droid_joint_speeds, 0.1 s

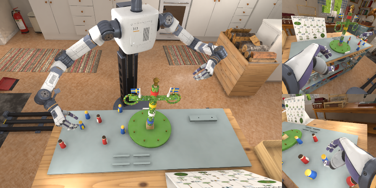R joints -23 57 31 76 110 -62 -14, 427 -566 88, 16 66 -73, 97 -24 0, 38, tips 15 20 125, 24 73 126, 6 73 125, -9 40 65, -21 39 59. L joints 23 50 -10 100 104 -75 0, 493 229 215, -30 -65 -70, -84 53 -13, 36, tips 15 -21 125, 24 -73 125, 6 -72 125, -10 -40 66, -22 -39 59. Torso joints 736. Base. Camera 1055 -495 891, -60 34 -72, 45 89 4

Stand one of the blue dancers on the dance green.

[0.08, -0.10, -0.13, -0.05, -0.04, 0.07, -0.10, 0.61, 0.000, 0.000, 0.000, 0.000, 0.000, 0.000, 0.000, 0.000, 0.000, 0.000, 0.000, 0.000, 0.000, 0.000, 0.000, 0.00, 0.00, 0.00, 0.00, 0.00, 0.00, 0.00, 0.63, 0.000, 0.000, 0.000, 0.000, 0.000, 0.000, 0.000, 0.000, 0.000, 0.000, 0.000, 0.000, 0.000, 0.000, 0.000, 0.000, 0.000, 0.000, 0.00]
